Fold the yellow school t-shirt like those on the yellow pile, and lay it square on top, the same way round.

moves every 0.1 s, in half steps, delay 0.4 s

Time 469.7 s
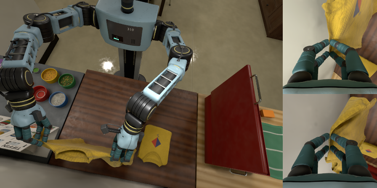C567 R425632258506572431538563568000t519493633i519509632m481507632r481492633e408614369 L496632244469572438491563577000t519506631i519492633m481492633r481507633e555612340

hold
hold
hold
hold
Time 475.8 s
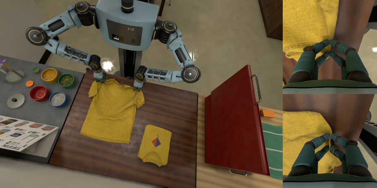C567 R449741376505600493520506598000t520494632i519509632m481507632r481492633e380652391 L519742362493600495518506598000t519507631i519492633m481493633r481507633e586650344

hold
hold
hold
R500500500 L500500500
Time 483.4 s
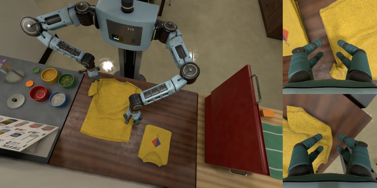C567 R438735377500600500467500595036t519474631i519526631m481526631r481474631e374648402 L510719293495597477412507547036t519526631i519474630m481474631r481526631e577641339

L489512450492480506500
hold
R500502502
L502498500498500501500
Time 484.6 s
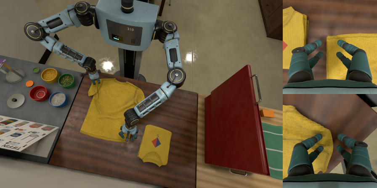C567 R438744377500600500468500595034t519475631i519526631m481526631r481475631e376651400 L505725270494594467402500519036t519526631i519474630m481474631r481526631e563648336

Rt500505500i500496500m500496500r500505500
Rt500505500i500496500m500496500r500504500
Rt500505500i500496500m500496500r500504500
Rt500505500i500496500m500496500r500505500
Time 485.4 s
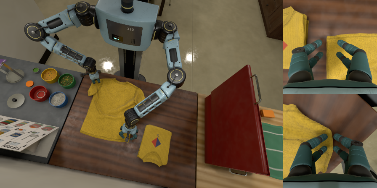C567 R438745377500600500468500595012t519488631i519516631m481516631r481485631e376652399 L505725270494594467402500519036t519526631i519474630m481474631r481526631e563648336

Rt500505500i500496500m500496500r500505500
Rt500505500i500496500m500496500r500505500
Ri500495500m500496501r500505500
Ri500494500m500496500r500505500
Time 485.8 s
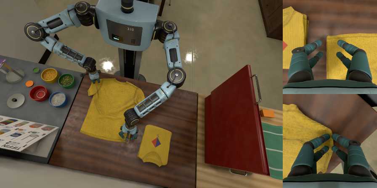C567 R438745377500600500468500595002t519494631i519512631m481511631r481490631e376652399 L505725270494594467402500519036t519526631i519474630m481474631r481526631e563648336

Ri500493499m500495500r500505500
Ri500492499m500493499r500505499
Ri500491499m500492499
Rt500508496i500488494m500489495r500512494
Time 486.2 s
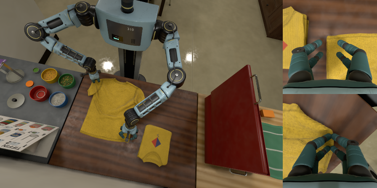C567 R438745377500600500468500595000t519497632i519510632m481508632r481495632e376652399 L505725270494594467402500519036t519526631i519474630m481474631r481526631e563648336

Rt500518490i500474484m500475485r500526484
Rt500526483i500463472m500464473r500538472
Rt500528481i500460469m500462470r500540468
R502492500497502503500t500527481i500461470
R505482497495504511500
R505470495492504517500
R508464494491506521500
R507460496491506522500
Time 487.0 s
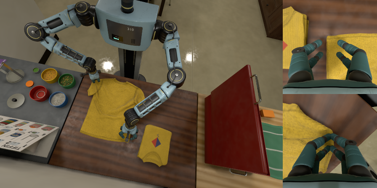C567 R438745377500600500468500595000t519498632i519507632m481506632r481496632e376652399 L505725270494594467402500519036t519526631i519474630m481474631r481526631e563648336

R507462496491506522500
R507462496490506524500t500500499i500497499m500498499r500501499
R507462496491506522500t500498500r500500499
R507460496490506524500m500498499
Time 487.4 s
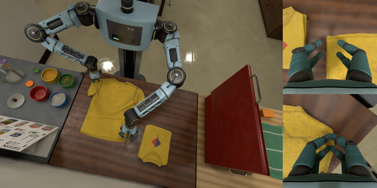C567 R438741376492600497470501595000t519498631i519507632m481506632r481496632e377652397 L505725270494594467402500519036t519526631i519474630m481474631r481526631e563648336

R507460496491506522500
R507468496494506519500t500503498i500493497m500495497r500505497
R504480499495504513500i500494498m500495498
Rt500502499i500495498m500496498r500504498
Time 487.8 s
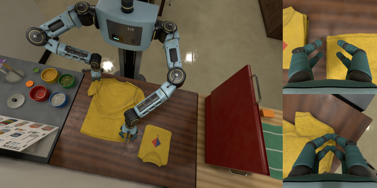C567 R439735375480598492473502596000t519496632i519508633m481507632r481494633e381652390 L505725270494594467402500519036t519526631i519474630m481474631r481526631e563648336

Rt500503499i500493497m500494498r500505498
Rr500506498
Rr500505498
Ri500495498m500495498
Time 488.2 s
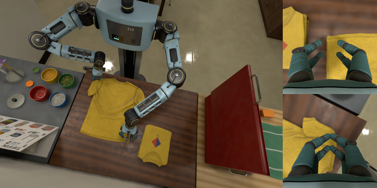C567 R440730374469594489476503597000t519495631i519507632m481506632r481494632e385652384 L505725270494594467402500519036t519526631i519474630m481474631r481526631e563648336

Rt500503499m500496498
Rr500504498
Rt500502499
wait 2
Rm500495498r500505498
Rt500503498i500495497
hold
Ri500494497m500495497r500506497
Rt500503498m500494497
R500502502503498497500t500501499i500496498m500496498r500504498
R499506504504498491500t500492500i500506499m500506499r500494499
R497510505507496487500t500481501i500518500m500518500r500482500
R496514507506496483500t500478500i500522500m500522500r500478500
R494514507506494481500
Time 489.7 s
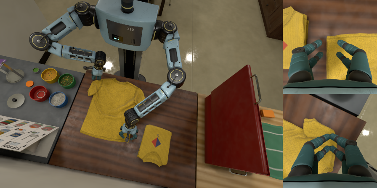C567 R439729374468594488476504597000t519494631i519507632m481506631r481494632e385653384 L505725270494594467402500519036t519526631i519474630m481474631r481526631e563648336

R494514507506494481500
R495514505508494481500t500498500
R497516505508494481500i500501500r500499500
R497516505509494479500t500501500
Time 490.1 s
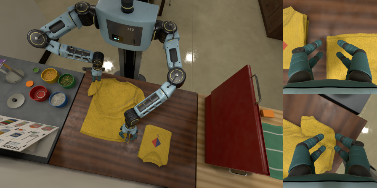C567 R439731375475596491474502597032t519475631i519523631m481523632r481477632e383652387 L505725270494594467402500519036t519526631i519474630m481474631r481526631e563648336

R496516507509496479500i500499500m500499500r500501500
R496514507507496479500
R496514507506496481500
R497516505506496483500
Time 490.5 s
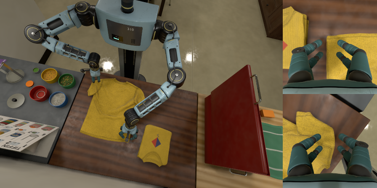C567 R438734375485599495471501596042t519471631i519529631m481529631r481471631e378650393 L505725270494594467402500519036t519526631i519474630m481474631r481526631e563648336

R497522503
R499526504
R500530502
R501530502
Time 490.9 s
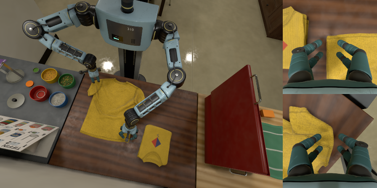C567 R438736376497600499469500595041t519471631i519528631m481528631r481472631e375649400 L505725270494594467402500519036t519526631i519474630m481474631r481526631e563648336

R501530502
R501524502
R501516502
hold
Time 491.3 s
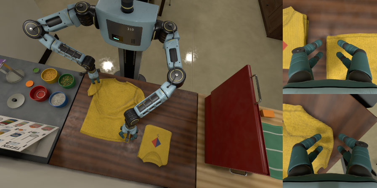C567 R438741377500600500468500595040t519471631i519528631m481528631r481472631e375650402 L505725270494594467402500519036t519526631i519474630m481474631r481526631e563648336

hold
hold
hold
hold
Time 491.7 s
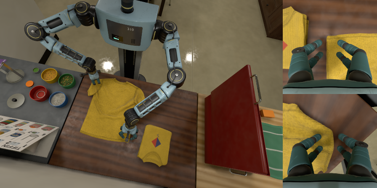C567 R438745377500600500468500595040t519471631i519528631m481528631r481472631e376652400 L505725270494594467402500519036t519526631i519474630m481474631r481526631e563648336

R502502500
hold
R502504500
R501504502
R500504502
R500504502
hold
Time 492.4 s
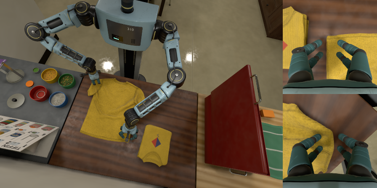C567 R438745377500600500468500595040t519471631i519528631m481528631r481472631e376652400 L505725270494594467402500519036t519526631i519474630m481474631r481526631e563648336

R501504502
hold
Rt500500501
hold
hold
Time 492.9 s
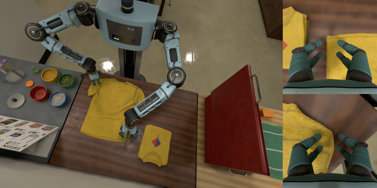C567 R438746377500600500468500595040t519472631i519528631m481528631r481472631e376653400 L505725270494594467402500519036t519526631i519474630m481474631r481526631e563648336

hold
Rt500505500i500495500m500495500r500505500
hold
Rt500505500i500495500m500495500r500505500
Rt500505500i500495500m500495500r500505500
R499502504t500505500i500495500m500495500r500506500
Rt500505500i500495500m500494500
R499504504t500505500i500495500m500495500r500506500
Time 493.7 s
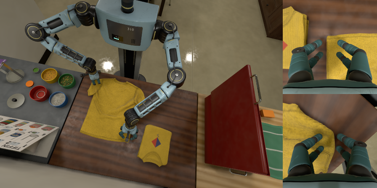C567 R438746376500600499468501595033t519475631i519524631m481524631r481476631e376653400 L505725270494594467402500519036t519526631i519474630m481474631r481526631e563648336

Rt500505500i500495500m500495500r500506500
Rt500505500i500495500m500494500r500506500
Rt500505500i500495500m500494500r500506500
Rt500505500i500495500m500494500r500506500
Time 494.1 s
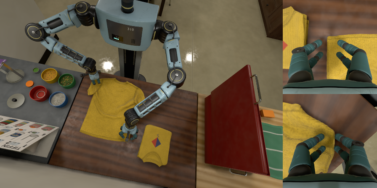C567 R438746377500600500468500595023t519480631i519519631m481518631r481481631e376653400 L505725270494594467402500519036t519526631i519474630m481474631r481526631e563648336

R499502504t500505500i500495500m500494500r500506500
Rt500505500i500495500m500494500r500506500
R499504504t500505501i500495500m500494500r500507500
Rt500505500i500495500m500493499r500507499
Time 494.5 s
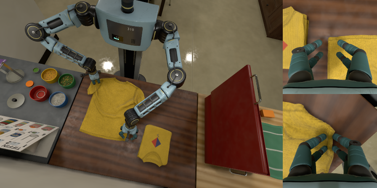C567 R438746376500600500468500595012t519485631i519513631m481512631r481487632e376653400 L505725270494594467402500519036t519526631i519474630m481474631r481526631e563648336

Rt500506500i500494500m500493499r500503499
R499504504t500501499i500493499m500492498
Ri500494498m500497498
Rt500511495i500484492m500483492r500518492
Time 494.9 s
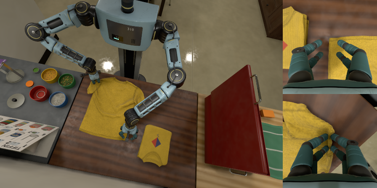C567 R438745376500600500468500595002t519490632i519509632m481508632r481490633e376653400 L505725270494594467402500519036t519526631i519474630m481474631r481526631e563648336

R500502502t500521489i500471481m500471481r500532481
Rt500529483i500462471m500461470r500541470
hold
R501504502
hold
hold
R499502504
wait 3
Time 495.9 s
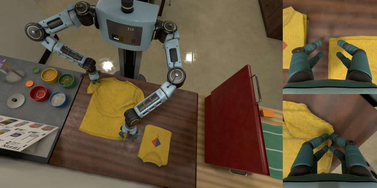C567 R438745377500600500468500595000t519491631i519507632m481506632r481490632e376653400 L505725270494594467402500519036t519526631i519474630m481474631r481526631e563648336

R501504502
hold
hold
hold
R500502502
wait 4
R502488499496502507500
R505478497494502515500
R508468494491504521500
R510462494491506522500
R510460494491506522500
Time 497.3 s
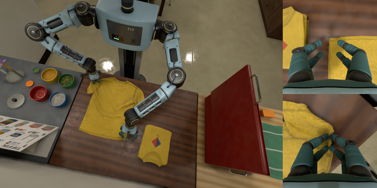C567 R438745377500600500468500595000t519491631i519507632m481506632r481490632e376653400 L505725270494594467402500519036t519526631i519474630m481474631r481526631e563648336

R510460494490506524500
R508460492490506524500
R508460492490506524500
R508460492490506524500
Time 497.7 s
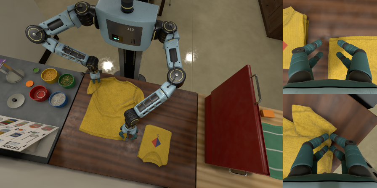C567 R439740375490599496470501595000t519491631i519507632m481506632r481490632e377653396 L505725270494594467402500519036t519526631i519474630m481474631r481526631e563648336

R508462492491506522500
R507472496494504517500
hold
hold
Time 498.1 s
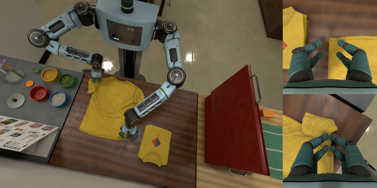C567 R439734374476597491473502596000t519491631i519507632m481506632r481490632e381653389 L505725270494594467402500519036t519526631i519474630m481474631r481526631e563648336

hold
hold
hold
hold
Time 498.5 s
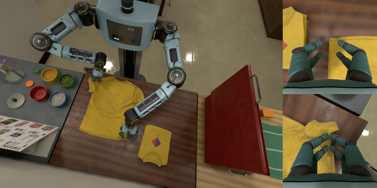C567 R440730373468594489475503597000t519491631i519507632m481506632r481490632e386654384 L505725270494594467402500519036t519526631i519474630m481474631r481526631e563648336

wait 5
R500510502501500494500
R497520503503500488500
R497528505504500484500
R498528508504502482500
R505526503504502482500
R515524499504504484500
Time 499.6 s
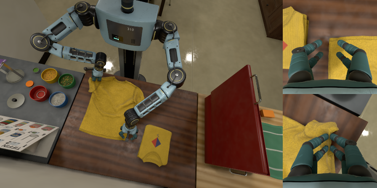C567 R440730373468594489475503597000t519491631i519507632m481506632r481490632e386654383 L505725270494594467402500519036t519526631i519474630m481474631r481526631e563648336

R524522493503506486500
R527520492503506488500
R528518492503506488500
R528518492503506488500
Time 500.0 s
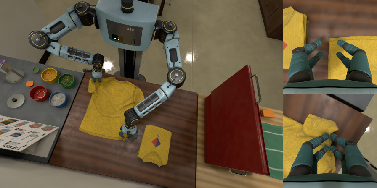C567 R440735373476597492476503597000t519491631i519507632m481506632r481490632e383654388 L505725270494594467402500519036t519526631i519474630m481474631r481526631e563648336

R528516494
R528512494
R530508495
R530508493
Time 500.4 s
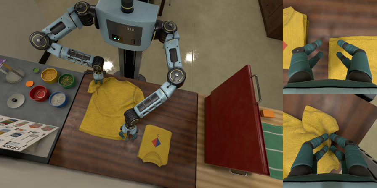C567 R444738372483598494479502598000t519491631i519507632m481506632r481490632e383656387 L505725270494594467402500519036t519526631i519474630m481474631r481526631e563648336

R530508493
R526508494
R519504496
hold
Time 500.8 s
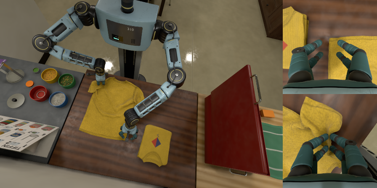C567 R448741371486599495481502598000t519491631i519507632m481506632r481490632e386658385 L505725270494594467402500519036t519526631i519474630m481474631r481526631e563648336

hold
hold
hold
hold
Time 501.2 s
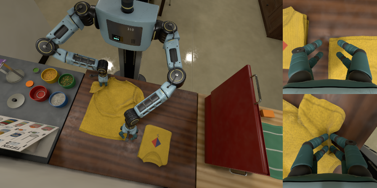C567 R453742369486599495481502598000t519491631i519507632m481506632r481490632e390660382 L505725270494594467402500519036t519526631i519474630m481474631r481526631e563648336

R488500507500498500500
R476500513500496500500
R467500519500494500500
R464500521500492498500
R464500521502492500500
R463502520502492500500
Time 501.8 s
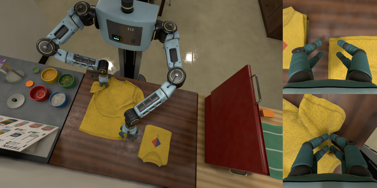C567 R453742369487599495481502598000t519491631i519507632m481506632r481490632e390660382 L505725270494594467402500519036t519526631i519474630m481474631r481526631e563648336

R464502521502492500500
R464500521500492500500
R464500521500492500500
R465500519500494500500
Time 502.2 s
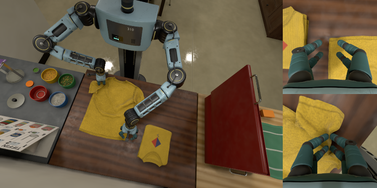C567 R447742372487599495477502597000t519491631i519507632m481506632r481490632e385658386 L505725270494594467402500519036t519526631i519474630m481474631r481526631e564648336

R476500515
R486500509
hold
hold
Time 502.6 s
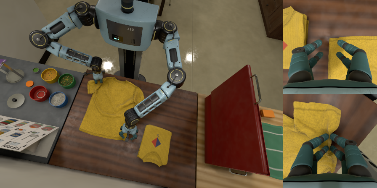C567 R442742375488599495473501596000t519491631i519507632m481506632r481490632e381656392 L505725270494594467402500519036t519526631i519474630m481474631r481526631e563648336

hold
Rt500527484i500463472m500462471r500540471
Rt500518490i500474482m500474482r500529482
Rt500498497i500500495m500500495r500504495
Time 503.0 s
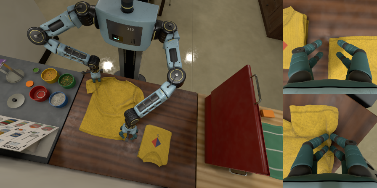C567 R438742377488599495471501596000t519491631i519507632m481506632r481490632e378655396 L505725270494594467402500519036t519526631i519474630m481474631r481526631e563648336

Rt500483500i500519499m500520499r500484499
Rt500480500i500523500m500523499r500480499
Rt500483501m500522500r500480500
Rt500494500i500510500m500510500r500491500
Ri500503500m500502500
hold
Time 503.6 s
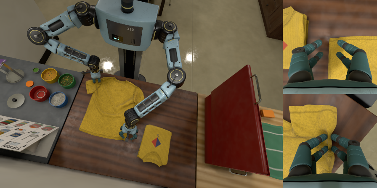C567 R438742377488599495471501596016t519482631i519514630m481515631r481485631e378655396 L505725270494594467402500519036t519526631i519474630m481474631r481526631e563648336

Ri500499500
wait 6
R500482500501504494500
R499468498505510487500
R497454497506514481500
R497450495507518479500
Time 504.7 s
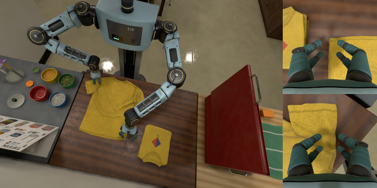C567 R438742377488599495471501596040t519471631i519528631m481528631r481471631e378655396 L505725270494594467402500519036t519526631i519474630m481474631r481526631e563648336

R500452490504522481500
R504456482502528482500
R508460475502532482500
R508462473502534484500
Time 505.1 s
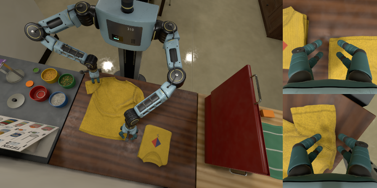C567 R438738377494600498476500597040t519471631i519528631m481528631r481471631e376652399 L505725270494594467402500519036t519526631i519474630m481474631r481526631e563648336

R509460471500534484500
R508460473500534484500
R508460473500534484500
R508464475499532485500
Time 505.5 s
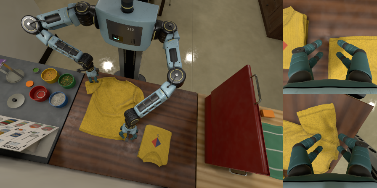C567 R439731374505600500491501600040t519471631i519528631m481528631r481471631e373648406 L505725270494594467402500519036t519526631i519474630m481474631r481526631e563648336

R506474481500524490500
hold
hold
hold
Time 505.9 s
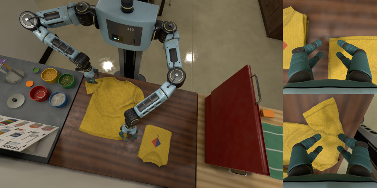C567 R440724369514599498511500599040t519472631i519528631m481528631r481471631e372646409 L505725270494594467402500519036t519526631i519474630m481474631r481526631e563648336

hold
R536496488501514502500t500504500i500496500m500496500r500505500e514498448 L500496500498500501500
R571492475503526503500t500506499i500490498m500490498r500510498 L499494498496500501500t500496499i500506499m500507499r500493499
R601490464505538505500t500504500i500497500m500497500r500504500 L497492495494500501500t500498500i500502500m500502500r500498500
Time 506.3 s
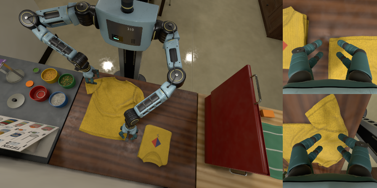C567 R440722367517599497519500598040t519471631i519528631m481528631r481471631e371645410 L505725270494594467402500519036t519526631i519474630m481474631r481526631e563648336

R614490461505542505500t500508498i500488497m500489497r500512497 L497492493491500502500t500494499i500508499m500508498r500492498
R616490459505544505500t500499501i500501501m500501501r500499501 L497490495491500502500t500501501i500499501m500499501r500501501
R616488459505544505500t500498501i500503501m500503501r500497501 L497488495491500502500t500501501i500499501r500502501
R614488461505544505500e601512390 L497488495493500503500
R614488461505544505500 L495488495491500502500
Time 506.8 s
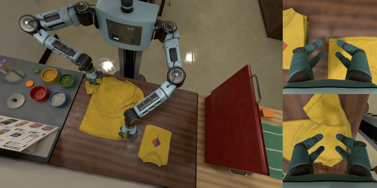C567 R448721364515599497529498596029t519476630i519522630m481522630r481478630e375646399 L504724270493593465402500519031t519524630i519476630m481477630r481523630e563647336

R614488461505544505500 L495490495
R614490461505544505500 L495490495492500500500
R613492471503542503500 L495490495492500500500
R613496481501542502500 L495490497491500502500
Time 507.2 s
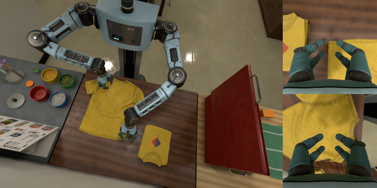C567 R467720356510599497552497586030t519476631i519523631m481523631r481477631e389649378 L503722269492592461402500519030t519524631i519477631m481477631r481523631e564647336

R611498489501540502500 L495490497493500503500
R611500491501540504500 L495488497493500503500
R611502491501540504500 L495488497493500503500
R611502491501540502500e616508486 L495488495492500500500
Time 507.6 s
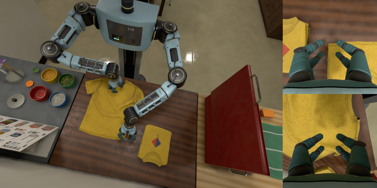C567 R485718350506600499571496570031t519476631i519524631m481524631r481476631e407651365 L503721267492590457402500519031t519524631i519477631m481476631r481524631e564646336

R610502493500540502500 L495490495492500500500
R610500493500540502500 L493490494492500500500
R610502493500540502500 L493490496491500502500
R605500491501538502500 L493490496
